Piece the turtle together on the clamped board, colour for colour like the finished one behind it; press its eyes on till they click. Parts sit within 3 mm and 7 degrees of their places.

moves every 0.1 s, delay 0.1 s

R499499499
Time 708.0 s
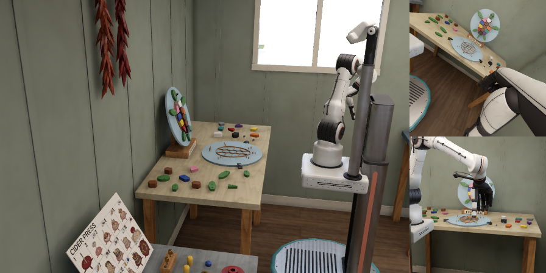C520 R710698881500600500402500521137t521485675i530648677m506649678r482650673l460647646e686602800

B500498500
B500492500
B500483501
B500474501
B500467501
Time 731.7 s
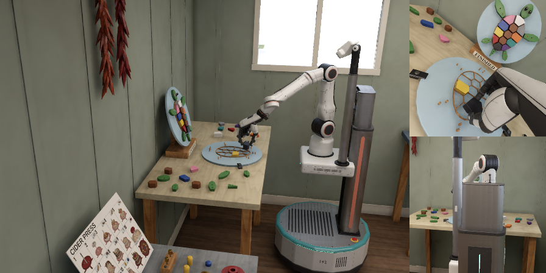C520 R567737861500600501402500519019t521539676i522595678m509564589r486561579l469560572e689632896

R501503499499499500500
hold
hold
hold
hold
R501502501
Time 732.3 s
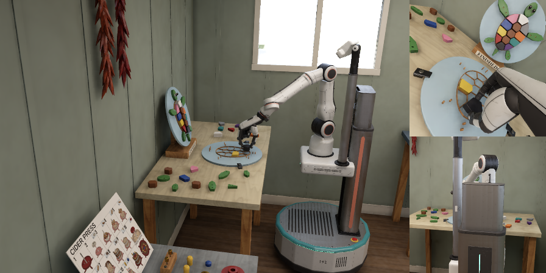C520 R567739860500600500402500518019t521539676i522595678m509564589r486561579l469560572e688632896

R501505502
R501507501500501500500
R501507501t502516496
R501508501
R501508501
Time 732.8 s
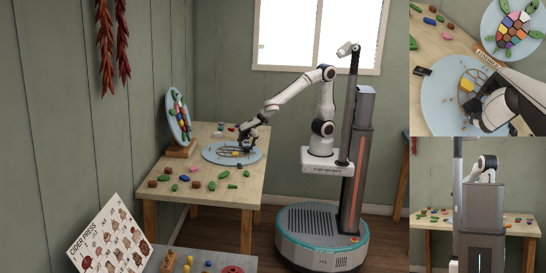C520 R567742860500600500402500518019t522539676i522595678m509564589r486561579l469560572e686632895

hold
hold
hold
hold
Rt501512497i501488497
Rt500504499i500496499
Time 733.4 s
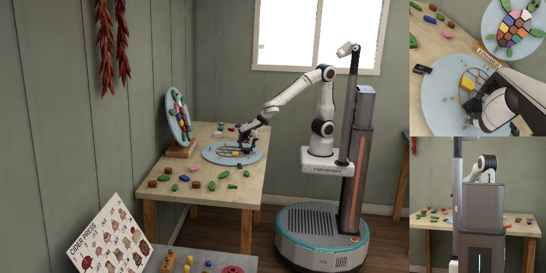C520 R568744860500600500402500519019t522539676i522595678m509564589r486561579l469560572e686632895

Rt500499500i500501500
Rt500499500
Rt500498500i500502500
Rt500498500i500502500
R500498501t500493500i500506500m500499502r500499502l500499502
R500496501t500490500i500509500m500499508
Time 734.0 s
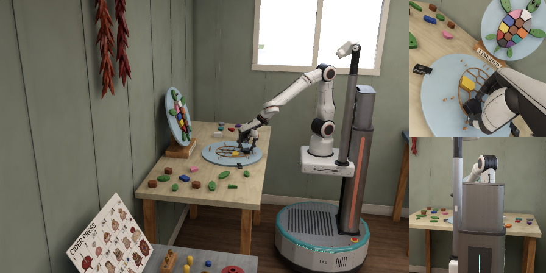C520 R567744860500600500402500518024t521536676i522598678m509564589r486561579l469560572e686632895

R500489503500501500500i500507500m500499508r500497508l501497507
R500483507500504500500m500500509r500498506l501498504
R498483521500512500500t500498500m500499508l501498507
R495487536500521500500m500499507r500498505l501499506
R492493547500528500500
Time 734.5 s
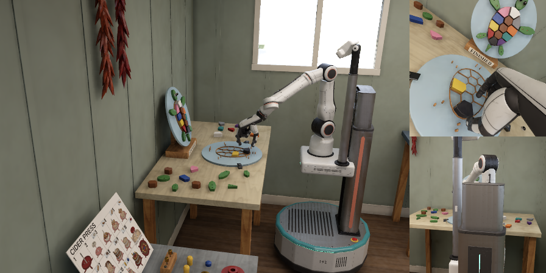C520 R566736869500600500407500536037t521526676i522606678m509562604r486557588l469556582e688632896

R491497555500533500500r500499504
R491499558501535500500r500500503
R491500559502536500500r500501502l500500501
R491500559502536500500
R491500560502536499500
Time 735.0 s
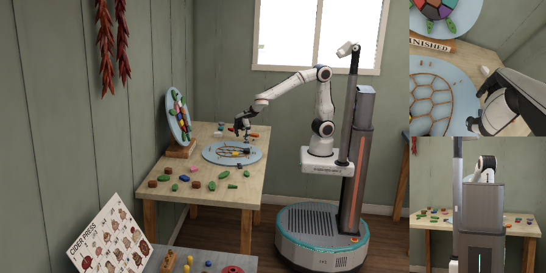C520 R561736897500600498442501582037t521526676i522606678m509562605r486557593l470555585e680633895

R491501559502535499500
R490501560502536499500
R491500560502536500500
R491500560502536500500
R491501559501536499500
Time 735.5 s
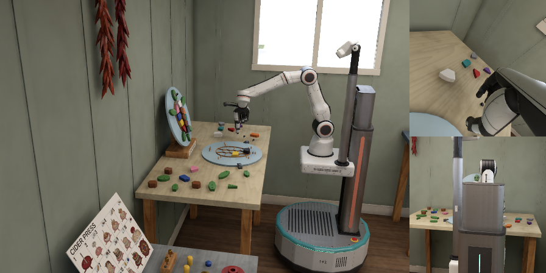C520 R555735932499600499513501599037t521526676i522606678m509562605r486557593l469556585e655640898

R491501559501535499500
R491501559501535499500
R492502556501533500500
R493506552501531500500
R494509545501527499500
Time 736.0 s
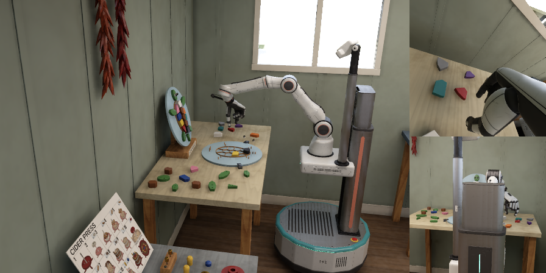C520 R550736960500600499566501575037t521526676i522606678m509562605r486557593l469556585e634654909

R495513532501519500500
R498516518501510500500
R500510507501504500500
hold
hold
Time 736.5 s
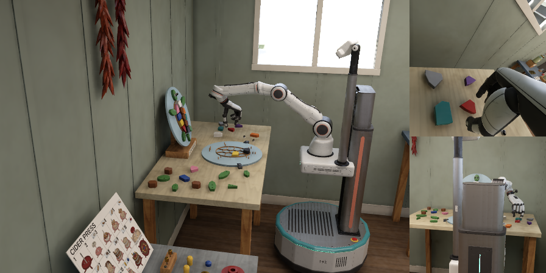C520 R548742972500600500583500556037t521526676i522606678m509562605r486557593l469556585e622670919

hold
R503506502500501500500t500502500i500499500
R506511504t500505500i500496500
R506513504
R504511502t500504500i500496500
R502511500t500501500i500499500
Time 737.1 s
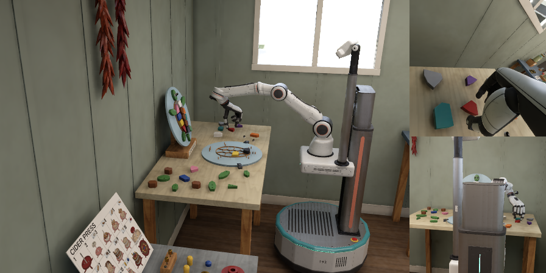C520 R549746973500600500583500556031t521530676i522603678m509562605r486557593l469556585e622670920

R501510500t500506499i500494499m500500498r500500498l501500498
R501506500t500499500i499500500m500500501r500500501l501500500
Rt500506499i500494499m500500499r500500499l501500499
Rt500499501i500500501m500500501r500500501l500500501
Rt500504500i500496500m500500499r500501500l500500499
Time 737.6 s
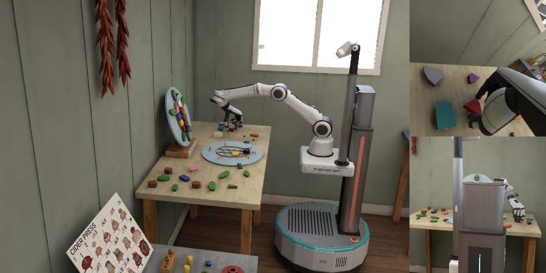C520 R550750973500600500583500556024t521535676i522599678m509561604r486557593l470556584e622670920

Rt500499501i500500501m500500501r500500501l500500501
Rt500505500i500494500
Rt500510500i500490500
Rt500504499i500496499l500500499
Rt500499500i500499500l501500500
Rt500505498i500493498m500500499r500500499l500500499
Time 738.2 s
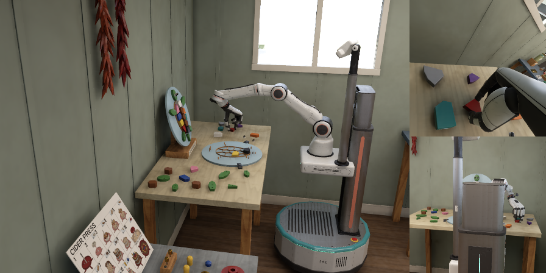C520 R550750973500600500583500556016t521540676i522593678m509562605r486557594l470555584e622670920

Rt501512497i501487497m500500496r500500496l500500496
Rt501517496i502483495m500499495l501500496
R501497500m500500495r500500496l501501496
R501489500m500500495r500500496l501501496
R501479499m500500496r500500496
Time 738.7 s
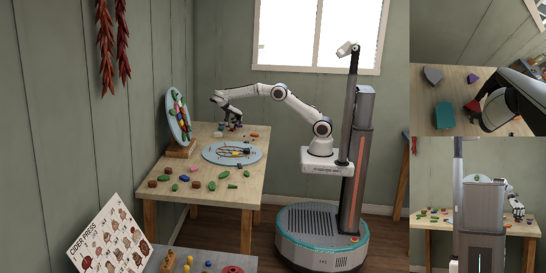C520 R550749973500600500583500556013t521541676i522590678m509562598r486557588l470556579e622670920

R501473497m500500496r499501496l500501497
R501472493500498500500m500500496r499501496l500501497
R502477479500493500500m500500496r500501496l500501497
R504482463500488500500m500500496r500501497l500501497
R505489450500485500500
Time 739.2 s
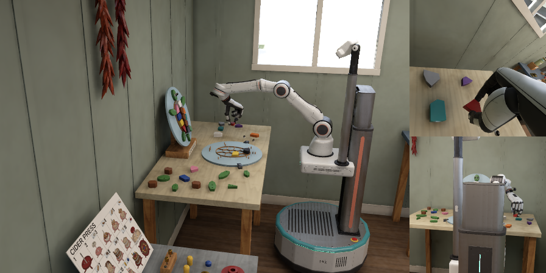C520 R550737967500600500579500562013t521541676i522590678m510562593r486558582l470558574e626665917

R505494442500482500500m500502498r499502498l500501498
R506498440500481500500
R506499438500480500500
R506499439500480500500m499501499r500502499
R506498437499480499500
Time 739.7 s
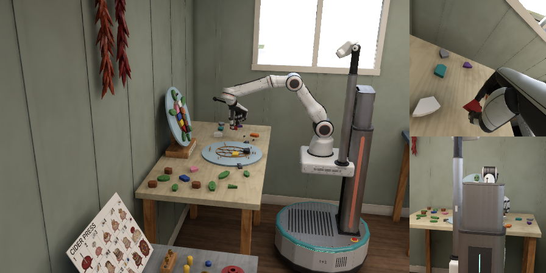C520 R553735935500600501552500585014t521541676i522590678m510564590r486559580l469559572e640649901

R506498438499481499500
R505499438499481500500
R505499438499480500500
R506499438499480500500
R506499440499481500500
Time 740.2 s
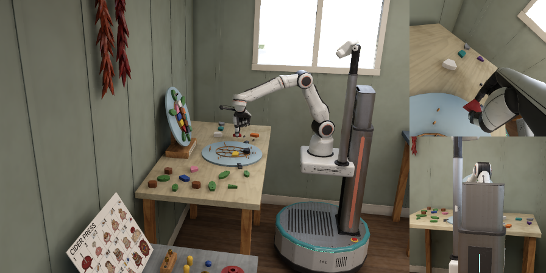C520 R556735900500600501516499599015t521541676i522590678m509564589r486561579l469559572e651642889

R506499439499480500500
R505499439498480500500
R505499439498480500500
R505501444498482500500
R505504452499484500500
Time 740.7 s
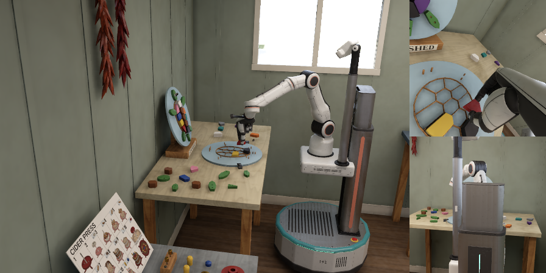C520 R559735863500600501476499597015t521541676i522590678m509564589r486561579l469559572e659640879

R503508466499488500500
R502510480498493500500
R501506492
hold
R500499501
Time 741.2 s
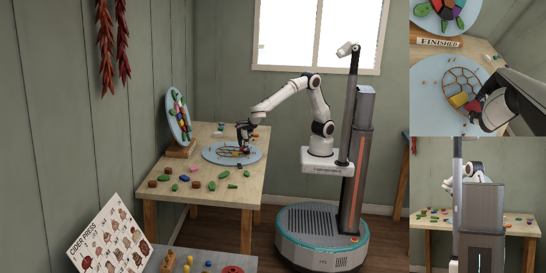C520 R561739852500600501464500593015t521541676i522590678m509564589r486561579l469559572e659641876

hold
hold
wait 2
R501498502
hold
R501499501
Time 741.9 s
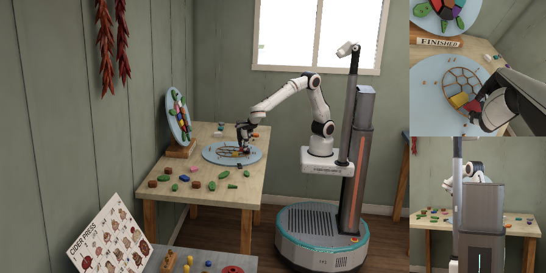C520 R560738853500600500464500593015t521541676i522590678m509564589r486561579l469559572e659641877

hold
hold
R500502500
R500506500
R501508500
R501507501500499501500
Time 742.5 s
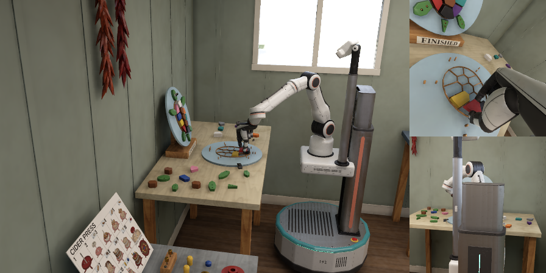C520 R560741852500600500464500593015t521541676i522590678m509564589r486561579l469559572e658641876

R501507501
R501508501500500500500
R501508501
R501508501
R501505501
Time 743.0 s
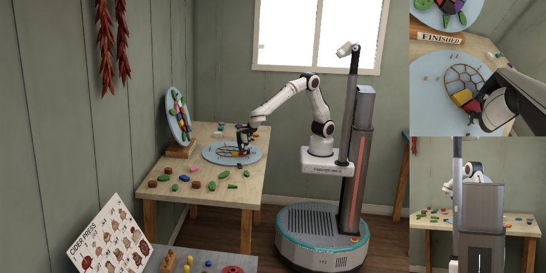C520 R560746852500600500464500593015t521541676i522590678m509564589r486561579l469559572e657642875

hold
hold
R501498501t500512497i502488497
Rt500504499i501496499
Rt500499500i500501500
Ri500501500
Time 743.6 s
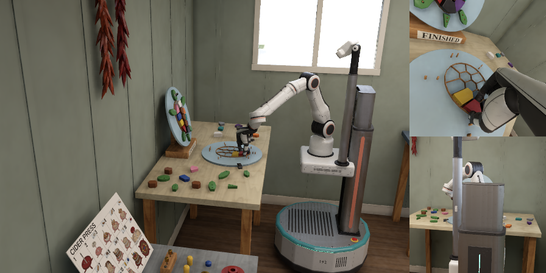C520 R560746852500600500464500593016t521540676i522592678m509564589r486561579l469559572e657642875

Rt501498500i500501500
Rt500498500i500502500
R501498500t500494500i500506500m500499502r500499502l500499502
R501496501t500489500i500511500m500500503
R501488501t500489500i500511500m500497511r500497508l500499506
R501481504t500491500m500497511r500498506l502496506
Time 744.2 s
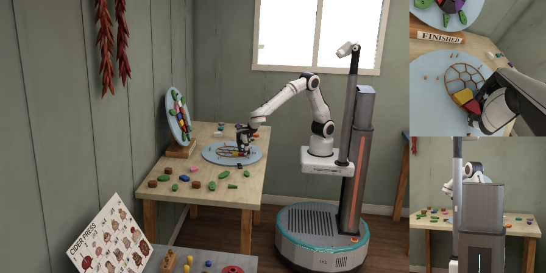C520 R560745853500600500464500593029t521532676i522602678m509564592r486560582l469558574e658642876

R501478516m500499510l501498507
R501480531500501500500t500499500m500501506r500500503l501499506
R502487545500502500500r500500503
R503494554500503500500r500500503
R503498558r500500503l501500501
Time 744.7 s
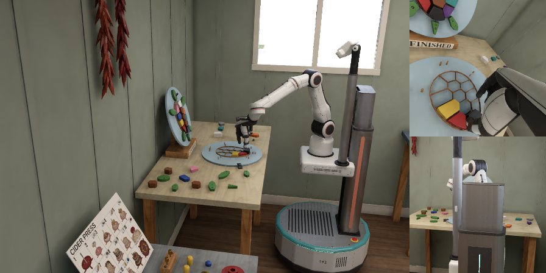C520 R561736868500600500466500594037t521526676i522606678m509562605r486558590l470555583e664637884

R502498561501502500500r500500503
R503499561501503500500l500500501
R503500562501503500500r500499502
R503500562501503501500
R502499561501503501500
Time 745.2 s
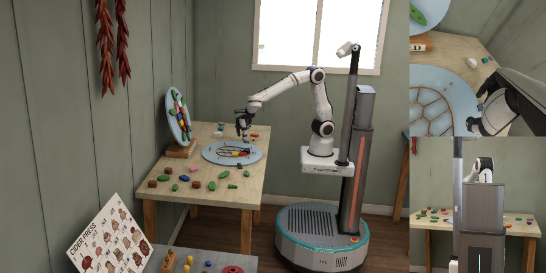C520 R561736898501600499469501595037t521526676i522606678m509562605r486557593l470555585e669635892

R503499561501503500500
R503499560
R503499561502503501500
R502499560502503501500
R502500561502503500500
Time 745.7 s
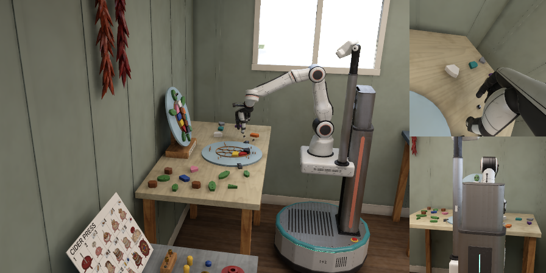C520 R562736931500600499474501596037t521526676i522606678m509562605r486557594l470555585e672634898

R502500561501503500500
R502499560501503501500
R502499560502503501500
R502500560
R502501559502502501500
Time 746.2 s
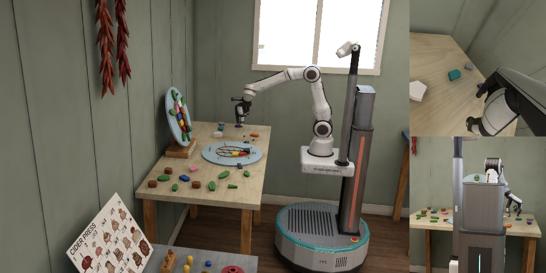C520 R562736968500600499478501598037t521526676i522606678m509562605r486557594l470555585e665636907

R502504554501503501500
R502507547
R501512532502502500500
R501514517
R500510506
